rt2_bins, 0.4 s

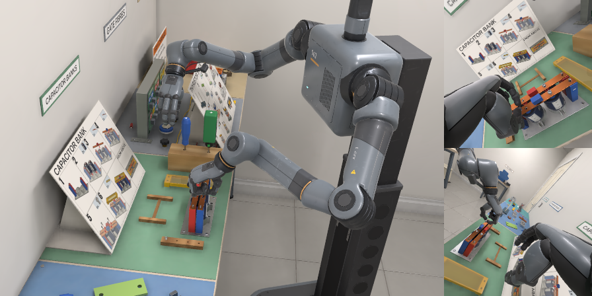R 527 -190 244, 9 19 -98, 42 88 21, 59, tips 17 9 124, 27 84 125, 6 84 125, -13 40 66. L 478 57 114, -4 -3 -100, -95 31 3, 0, tips 17 -36 107, 25 -55 109, 6 -44 72, -13 -40 64. Base. Camera 799 1281 1056, -25 -82 -52, -97 25 6

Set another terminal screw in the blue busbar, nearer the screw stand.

0 128 128 128 128 128 128 98 128 128 128 128 128 128 128 128 128 128 128 128 127 125 126 130 129 130 255 128 128 128 128 128 128 128 128 128 128 128 128 128 128 128
